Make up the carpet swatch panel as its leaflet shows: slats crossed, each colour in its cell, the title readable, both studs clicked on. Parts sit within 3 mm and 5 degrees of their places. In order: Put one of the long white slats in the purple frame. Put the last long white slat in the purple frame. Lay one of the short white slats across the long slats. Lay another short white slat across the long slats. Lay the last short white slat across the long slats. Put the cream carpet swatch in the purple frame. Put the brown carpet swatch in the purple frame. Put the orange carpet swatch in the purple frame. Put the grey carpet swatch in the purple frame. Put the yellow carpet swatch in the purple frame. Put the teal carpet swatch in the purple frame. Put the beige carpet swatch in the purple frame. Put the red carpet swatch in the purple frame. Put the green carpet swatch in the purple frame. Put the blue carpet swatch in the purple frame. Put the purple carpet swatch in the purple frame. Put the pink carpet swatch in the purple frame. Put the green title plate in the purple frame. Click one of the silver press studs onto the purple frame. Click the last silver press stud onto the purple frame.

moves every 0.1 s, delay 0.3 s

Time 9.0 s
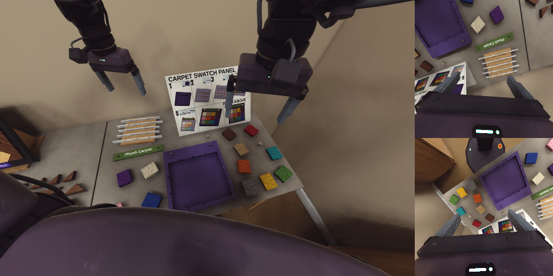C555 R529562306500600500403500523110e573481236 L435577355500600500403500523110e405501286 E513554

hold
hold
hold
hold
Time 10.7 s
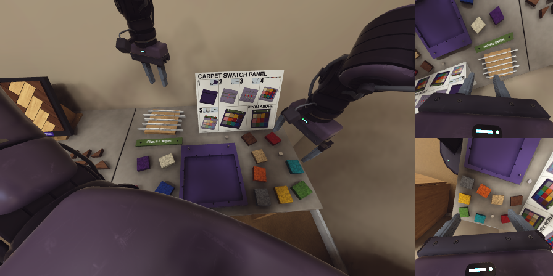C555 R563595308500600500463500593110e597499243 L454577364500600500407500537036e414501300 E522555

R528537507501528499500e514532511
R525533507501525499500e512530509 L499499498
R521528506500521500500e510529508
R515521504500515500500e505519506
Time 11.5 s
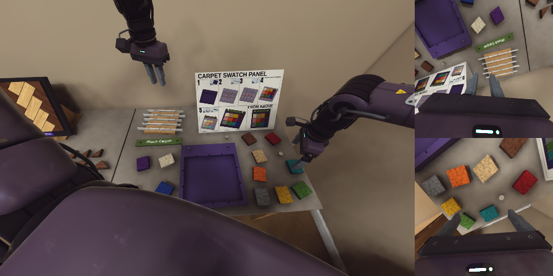C555 R585625315500600500537500593110e611526252 L454577363500600500407500537026e413501299 E522555

hold
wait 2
R500499498 L501499498
R500498497 L501499497
hold
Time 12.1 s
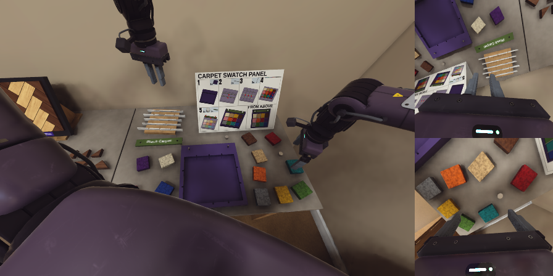C555 R586627316500600500541500591110e612527252 L454576363500600500407500537026e414501299 E522555

R500499499
hold
hold
L499499499
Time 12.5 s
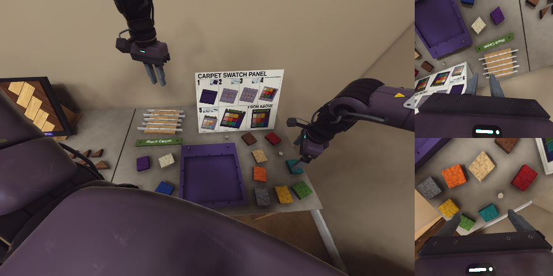C555 R586627316500600500541500591110e612527251 L454576363500600500407500537026e413501299 E522555

L497498499501500500500
L494497500501499500500
L489497500501499500500
L484496501502498500500
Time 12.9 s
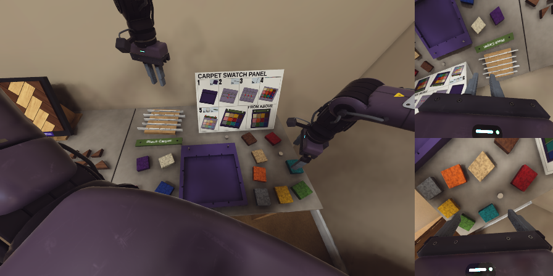C555 R586627316500600500541500591110e612527252 L454576363500600500407500537026e413501299 E522555

L480495502503498500500e495498494
L476495502503498499500e494498492
L472495502503497499500e491500491
L469495501503497499500e489502491
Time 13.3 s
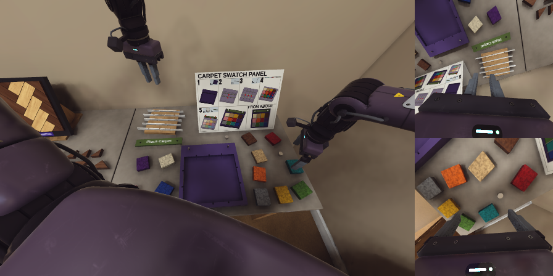C555 R586627316500600500541500591110e612527252 L448575364500600502406499535026e411502298 E522555

L466496500503497499500e487503489
L463498499503496498500e485504488
L461500497503496498500e484506487
L460503495503497498500e483508486
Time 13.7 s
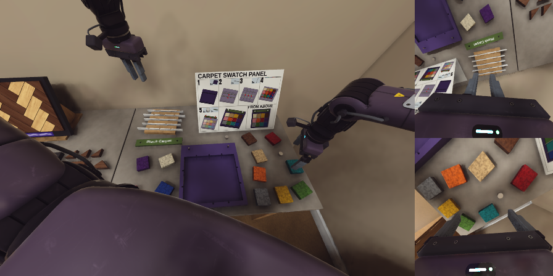C555 R586627316500600500541500591110e612527252 L435573365502600506405500531026e405502292 E522555

L460506493502497497500e482511486
L461510491502498497500e482513486
L464514490502498496500e482515486
L467518488501499496500e482518488
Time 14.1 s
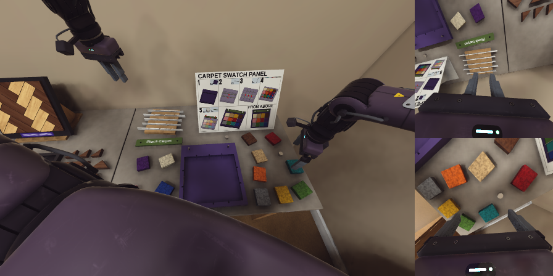C555 R586627316500600500541500591110e612527252 L418574365506599511404503526026e397505285 E522555

L470523487500500496500
L476528487500501495500
L482532487500503494500e483527492
L489535487500504494500e484530494
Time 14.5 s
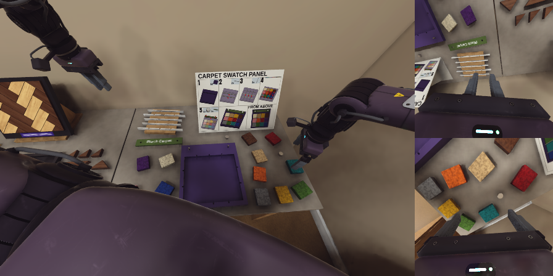C555 R587627316500600500541500591110e612527252 L402582361512598513403509524026e388512277 E522555

L495538488500506494500e487530498
L502539490499507495500e490530502
L509539492499509495500e492531506
L515538493500511495500e494531508
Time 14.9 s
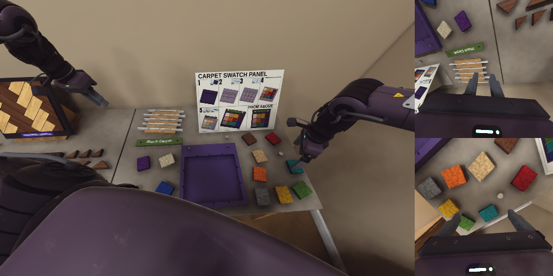C555 R587627316500600500541500591110e612527252 L395597356522597512406518529026e380524273 E522555

L520537495500512495500e496530510
L525535497500513496500e499528514
L528531499501515497500e502527518
L530528499501516497500e503523519
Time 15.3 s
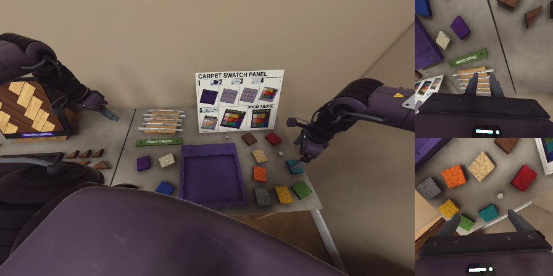C555 R587627316500600500541500591110e612528252 L399615353532595507413526543026e376537274 E522555

L531524501502516498500e506518521
L531521501502517500500e508515522
L529517502503518501500
L527514503503518501500
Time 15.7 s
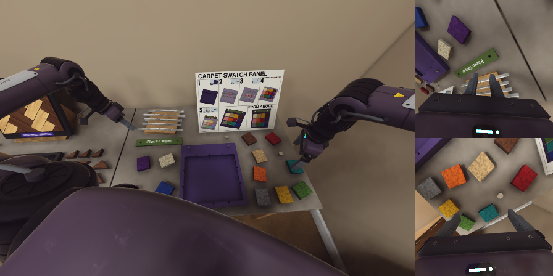C555 R587627316500600500541500591110e612527252 L412629353538593499427530562026e377548280 E522555

Re498501502 L524511504504517502500e511505522
L520508505504517504500e511500521
L519505508506519505500e513496523
L515503508505518506500e513495522
